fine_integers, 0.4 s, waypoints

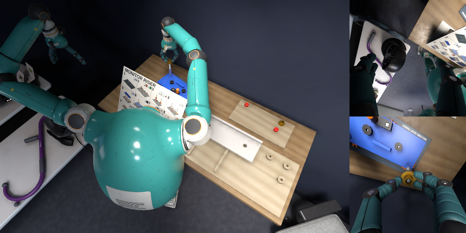R 605 -35 1024, 0 1 -100, 12 99 1, 22, tips 0 -20 145, 12 20 146, -12 19 146. L 332 410 1216, -1 -1 -100, 0 -100 1, 126, tips 0 75 145, 12 -74 147, -12 -74 147. Base. Camera -335 -225 1876, 53 10 -84, 14 -99 -3
60495,-3513,102406,-1952,-31336,-124,2250,0,-2001,14459,1152,1985,14595,-1151,1933,14607,33168,40965,121648,31354,-15,-107,12610,0,7514,14545,1151,-7404,14655,-1152,-7405,14655,0,0,0

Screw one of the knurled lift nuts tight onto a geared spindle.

60619,-3525,102275,11969,-29031,-122,761,0,-1642,14365,1152,1590,14553,-1152,1663,14559,33203,40972,121584,31354,-14,-127,12610,0,7514,14544,1152,-7404,14655,-1151,-7405,14655,5,2,0
